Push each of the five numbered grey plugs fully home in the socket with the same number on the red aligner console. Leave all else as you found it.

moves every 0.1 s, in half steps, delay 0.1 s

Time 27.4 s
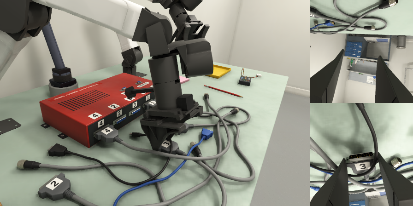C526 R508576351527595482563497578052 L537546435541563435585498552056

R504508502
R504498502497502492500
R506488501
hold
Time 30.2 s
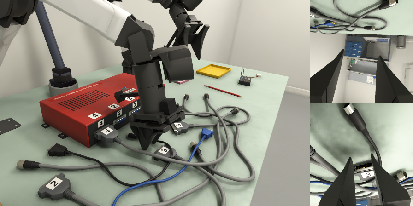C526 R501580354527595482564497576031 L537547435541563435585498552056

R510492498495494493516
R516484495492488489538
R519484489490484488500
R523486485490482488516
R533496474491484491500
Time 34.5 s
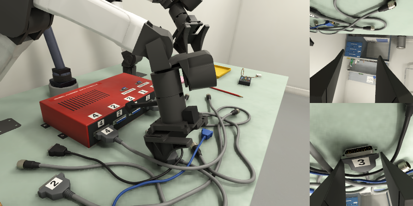C526 R512581345531593481557498582062 L537547435541563435585498552056

hold
hold
R562460453480506472500
R565458450480506470500
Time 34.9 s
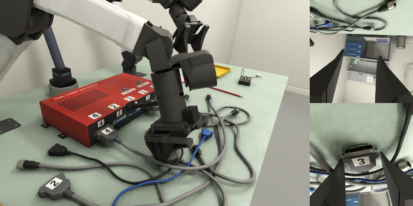C526 R512581344531593480557498582062 L537547435541563435585498552056

hold
R562460453480506472460
R559460454482506473460
R550462458485506477460
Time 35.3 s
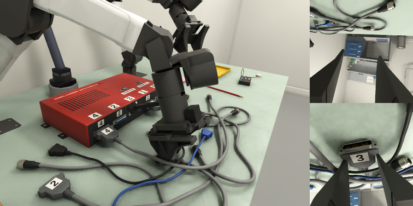C526 R514580343534591477558499582041 L537547435541563435585498552056

R542466465488504480490
R536470469488504483490
R536470469488504483490
hold
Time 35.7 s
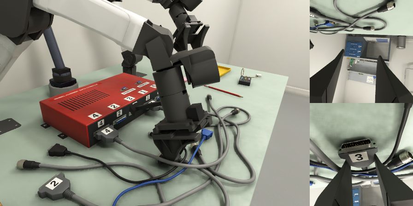C526 R515579342536590476558499581040 L537547435541563435585498552056

hold
hold
hold
R512472495494502486500
R487472516498502490500
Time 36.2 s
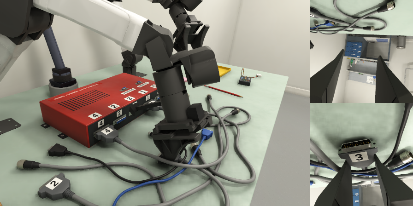C526 R515579342536590475558499581040 L537547435541563435585498552056

R468468529
R450458537499504493500
R434450543500506500500
R434446552501506503500
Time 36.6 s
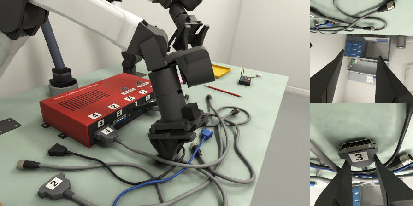C526 R513579344537590476558498581040 L537547435541563435585498552056

R445448564501508503500
R456458579502510505500
R473476598504510506500
R492492614504510509500
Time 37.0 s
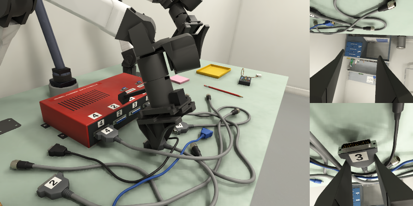C526 R507574351536590476559498581040 L537547435541563435585498552056

R504496621506508505500
R517494618
R512504605504508500500
R494512591504506500500
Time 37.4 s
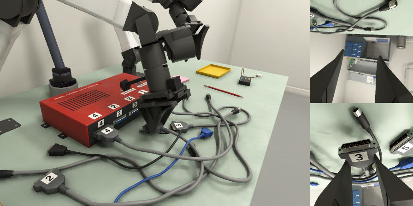C526 R506572366534591478560497580040 L537547435541563435585498552056

R481502573504504496500
R475488559505502491500
R473486545505500491500
R475480532505498491500
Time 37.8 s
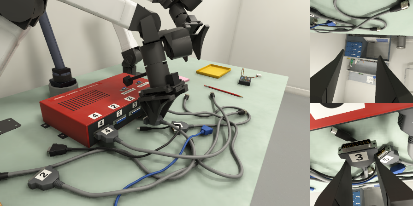C526 R505574376533592478561497579040 L537547435541563435585498552056

R491466527
R506462523505498485500
hold
hold
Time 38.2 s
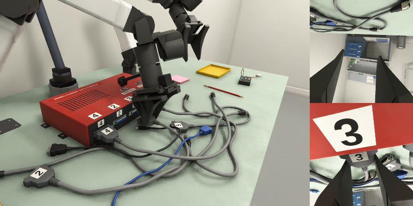C526 R501575377532592477561498579040 L537547435541563435585498552056

hold
R500480531506498496500
R493480541509498500500
R486480551512498504500
R480480557513498505500
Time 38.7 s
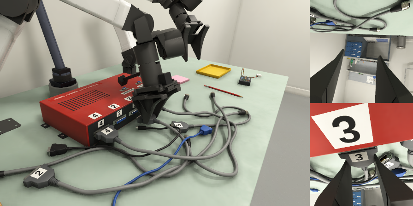C526 R501574378533592478561497579040 L537547435541563435585498552056

R481480555515496505500
R483482552515496505500
R486482545
R492482538
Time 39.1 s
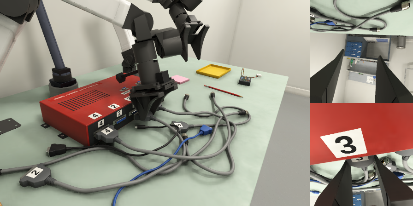C526 R498574381530593479561498579040 L537547436541563435585498552056

hold
hold
hold
hold
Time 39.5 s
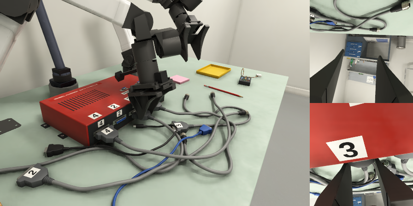C526 R497574382528594480561498579040 L537547436541563435585498552056

R512480529508496493500
R520480526507496490500
R521480529510496489500
R520480532512496490500
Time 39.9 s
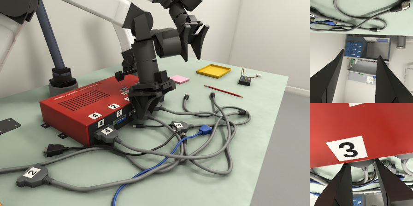C526 R497574382528594480562498579040 L537547436541563435585498552056

R516480535
R514480534513496493500
R512480535
R510480534512496495500
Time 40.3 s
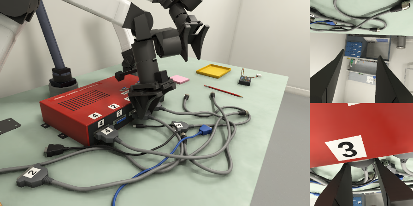C526 R497574383529594481562497579040 L537547436541563435585498552056

hold
hold
R441492555517490520500
R376498577524484546500
R320500595530480569500
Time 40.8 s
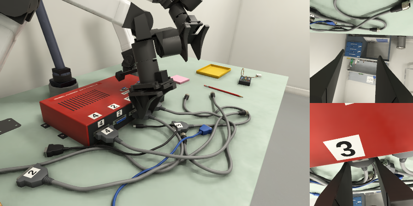C526 R497574383529594481561497579040 L537547436541563435585498552056

R270498610535476590500
R225490623542474608500
R187484633543474627500
R180480632544474630500
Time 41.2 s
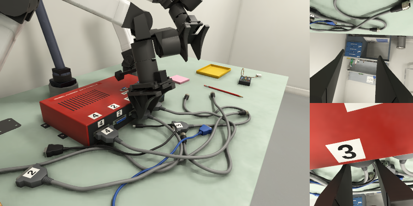C526 R495574384527595482561498579040 L537547436541563435585498552056

R184480630544474630500
hold
R200480620543476624500
R248490604536478601500
R309498585531482576500
R372498563522486549500
R435492539515492523500
R495478515508500497500
R543464495503506477500
R553460493502506474500
R552460495502506474500
hold
R546462498
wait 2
R526478502502502487500
R510492503502500496512
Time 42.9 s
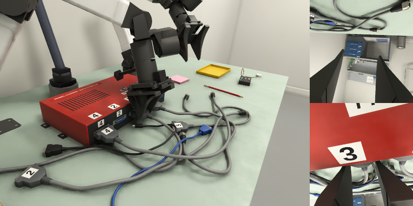C526 R496574383528594480562498578040 L537547436541563435585498552056

R506494501501500498500
R504494502
hold
R503488499
R500462491
R497432483500496500500
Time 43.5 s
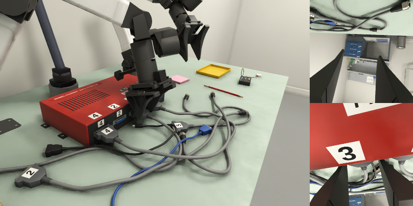C526 R496574383528594480562498578052 L537547436541563435585498552056

R489406472501492498500
R480388461503486495503
R449392436502480496500
R419404417501476498500
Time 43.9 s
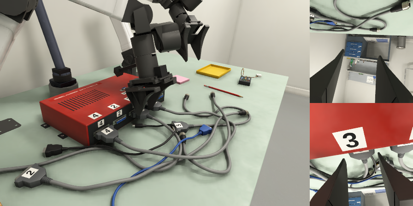C526 R496569381528594480561498579055 L537547436541563435585498552056

R401424403500472496500
R389452395497468496500
R390480393497466496500
R397496394496462494500
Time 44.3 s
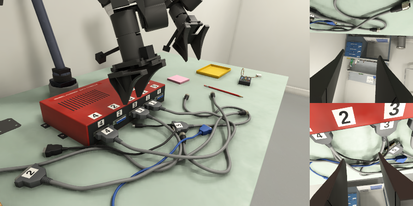C526 R486557369532593483555497583055 L537547436541563435585498552056

R399504393497462492500
R399510393496462491500
R403514395496462491500
R408518398496464491500
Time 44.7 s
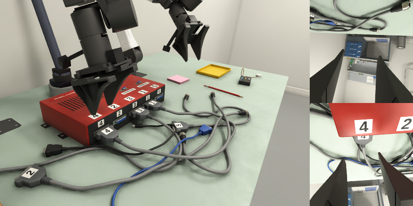C526 R470557354533593485546498589055 L537547436541563435585498552056

R417526407496466491500
R426534416496468491500
R431542423495470493500
R438548428495470493500
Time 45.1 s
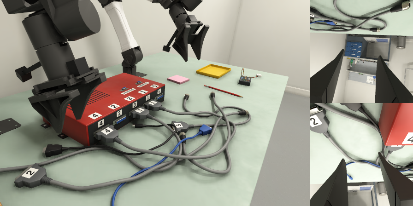C526 R457560340535593486538499592055 L537547436541563435585498552056

R439550431
R444548434496476494500
R452540444496482494500
R464530460498486495500
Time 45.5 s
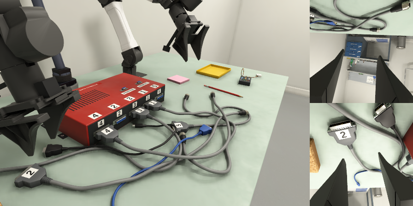C526 R446567330535593488532500595055 L537547436541563435585498552056

R480518474498490495500
R493508487498494495500
R500502496
hold
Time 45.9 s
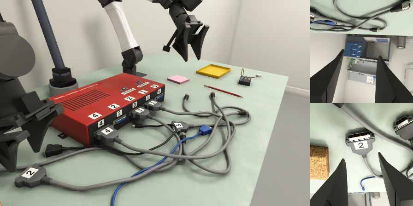C526 R441571325535593489529500596055 L537547436541563435585498552056

hold
hold
R521508495499502497500
R537520489499506497500
R536540491500508500500
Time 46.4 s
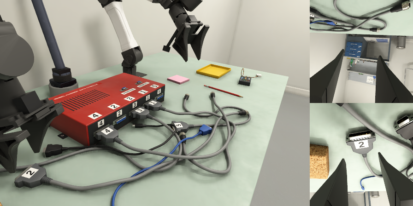C526 R442571325536593489529501596055 L537547436541563435585498552056

R530562495501508503500
R520564496501506503500
R507560499
R496552504501502503500
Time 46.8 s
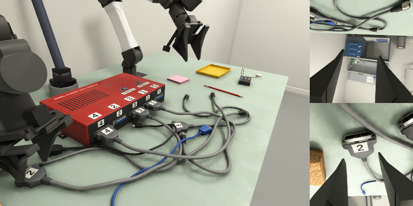C526 R445577325535593489531500595055 L537547436541563435585498552056

R495538506501502503500
R498524504
R499516502
hold
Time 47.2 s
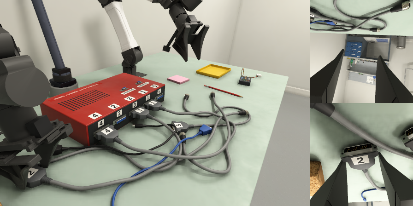C526 R444581325534594490531499595055 L537547436541563435585498552056

R498512504501500503500
hold
R496512503501500503460
R496510503501500503460
R496510503501500503460
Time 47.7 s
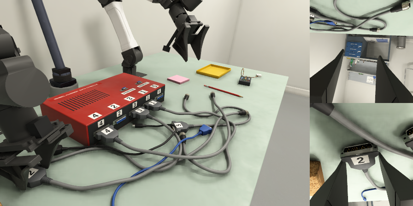C526 R444581325534593490531499595047 L537547436541563435585498552056

R496510503501500503490
R496510503501500503490
R496510503501500503490
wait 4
R511492501502502505500
R524476496
R543458490503502508500
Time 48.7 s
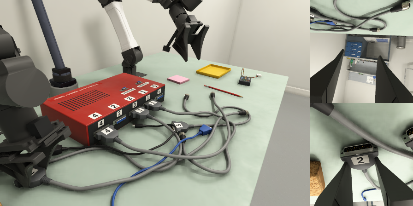C526 R445581325534593490531499595040 L537547436541563435585498552056

R561442486
R576430482501504503500
R582430483501506498500
R588438495500510496500
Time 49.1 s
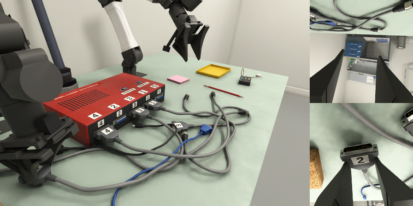C526 R450577323530595490531500595040 L537547436541563435585498552056

R591446510500514496500
R596460537501520494500
R601472562500526491500
R602484583501528489500
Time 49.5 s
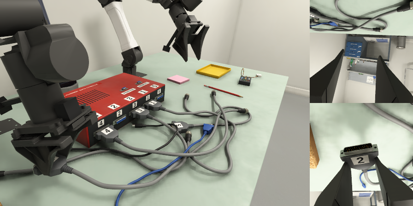C526 R459569323530595488535501594040 L537547436541563435585498552056

R603492597502530487500
R603494601502530487500
R608494601503530486500
R610492602501530485500
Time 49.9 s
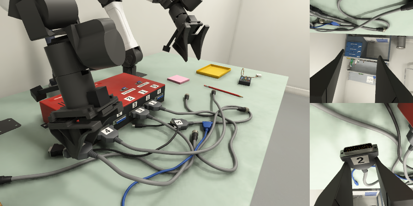C526 R469568334529595485543501590040 L537547436541563435585498552056

R611490603501528485500
R611492603501528485500
R611494605501526485500
R611496603502524483500
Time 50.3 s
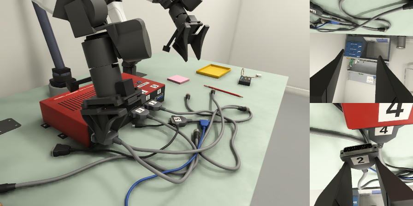C526 R479569346528594481553502585040 L537547436541563435585498552056

R611502599503520481500
R601514584504514479500
R587528568505508478500
R550542548504504484500
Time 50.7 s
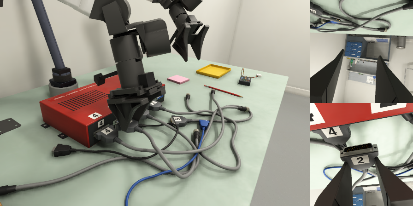C526 R490569359529593478560500580040 L537547436541563435585498552056

R523548534504500488500
R513528527503498486500
R504506522502498483500
R512488520
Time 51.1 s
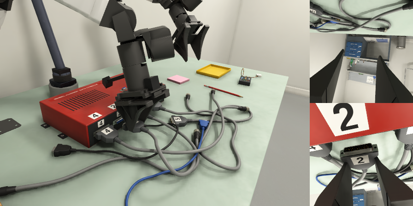C526 R491574364529593478561499579040 L537547436541563435585498552056

R528472516503496477500
hold
hold
hold
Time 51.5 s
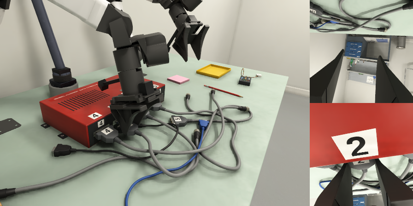C526 R488575365528594478561500579040 L537547436541563435585498552056

hold
hold
hold
hold
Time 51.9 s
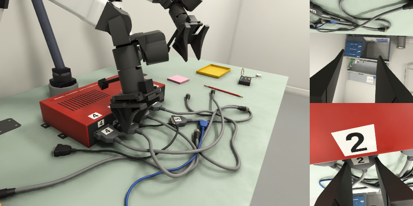C526 R488575365529593479561499579040 L537547436541563435585498552056

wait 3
R537476521506494479500
R538472531509492478500
R539470538512490477500
R538470544513488475500
R537470541
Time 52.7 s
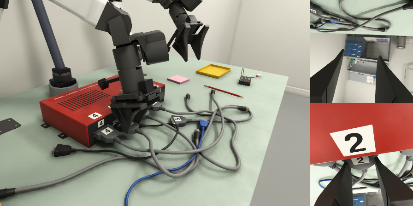C526 R489575366529593479561499579040 L537547436541563435585498552056

R537470534510490476500
hold
hold
hold
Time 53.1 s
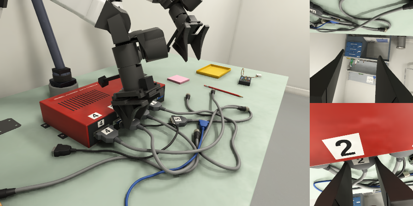C526 R489574369532593483559495581040 L537547436541563435585498552056

R531478514505494482500
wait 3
R529486497500496487500
R524494483496496489500
R522496478494496490500
R521496477493496492500
R519496480
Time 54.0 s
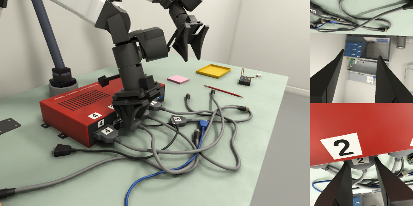C526 R489574369532593483559495581040 L537547436541563435585498552056

hold
hold
hold
hold
R508498506504498496500
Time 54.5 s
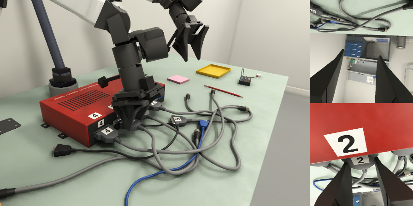C526 R489574367532593482559496581040 L537547436541563435585498552056

R497502519509500500500
R491502527511498501500
R486504531512498504500
R488504528
hold
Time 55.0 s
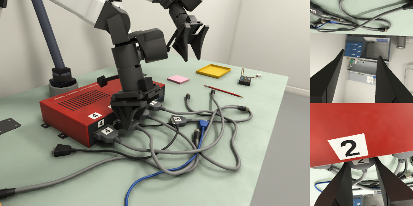C526 R488574369529594484559496581040 L537547436541563435585498552056

hold
R504498515
hold
hold
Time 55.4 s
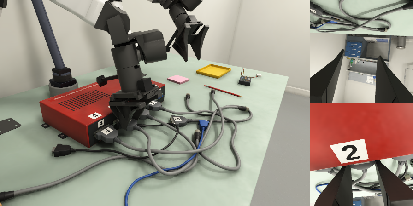C526 R487575369528595485559495580040 L537547436541563435585498552056

R459502537507490508500
R413506557510484521500
R359512575517480542500
R308516587524476568500
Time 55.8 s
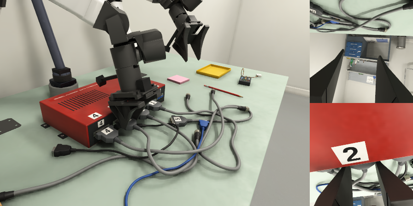C526 R486574370529594484559495581040 L537547436541563435585498552056

R259514600533474595500
R219510609540474616500
R211508607543474620500
R212508606
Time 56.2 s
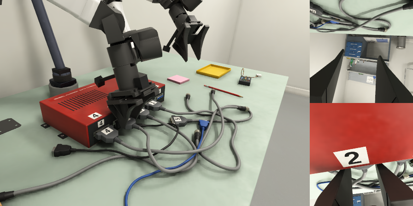C526 R485574371530594484558496582040 L537547436541563435585498552056

hold
R229506598539478614500
R282512585533480590500
R347514568527482563500
R410508549518488536500
R475496528510494507500
R533474505503500481500
R579454486496506460500
R589448482493508456500
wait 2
R562462493497504470500
R541472498497502479500
R521484502499500488500
R505494503502500496512
R503496504501500498500
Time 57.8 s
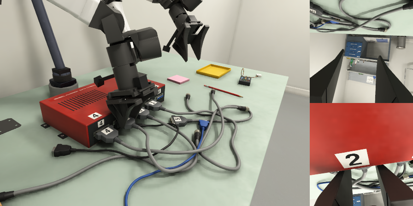C526 R486574370532593481559496581041 L537547436541563435585498552056

R499496502
hold
R497492501
R497466496500498500500
R498442495499494502494
R513438502498484504500
